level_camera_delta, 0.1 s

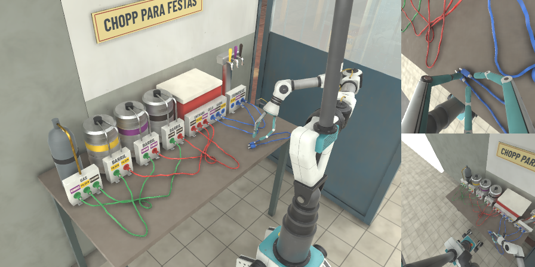R 315 1124 1447, -42 86 -30, 69 51 51, 34, tips 0 -24 199, 20 12 199, -20 12 199. Base. Camera 1973, 0 61 79, 100 -1 0

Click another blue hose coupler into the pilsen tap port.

R498501500499500501499t500500501i500500500m500500500 B500500500
